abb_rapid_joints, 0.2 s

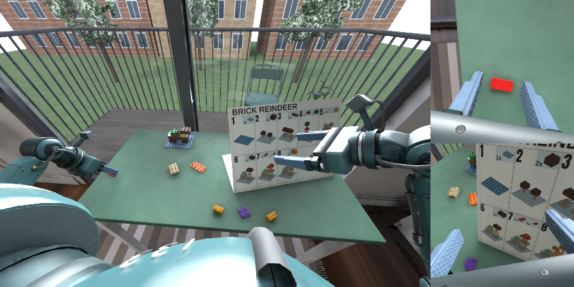R joints 33 32 -15 132 -113 87 -3, 425 -93 227, 45 69 -56, 85 -52 5, 110. L joints -31 48 44 112 -115 83 -13, 331 522 32, 41 -5 -91, -9 -100 1, 51. Torso joints 288. Base. Camera 110 23 483, 72 21 -67, 28 -96 0
T_ROB_R: MoveAbsJ [33.4,31.5,-14.7,132.5,-113.2,86.5,-3.2], vmax, fine, tool0;
T_ROB_R: g_MoveTo 110.0;
T_ROB_L: MoveAbsJ [-30.8,48.3,43.7,111.9,-115.4,83.0,-13.5], vmax, fine, tool0;
T_ROB_L: g_MoveTo 51.3;
Set_torso [288.3];
Set_base [0.0,0.0,0.0];

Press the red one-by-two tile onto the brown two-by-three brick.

T_ROB_L: MoveAbsJ [-30.5,47.7,42.1,111.5,-116.6,81.7,-13.1], vmax, fine, tool0;
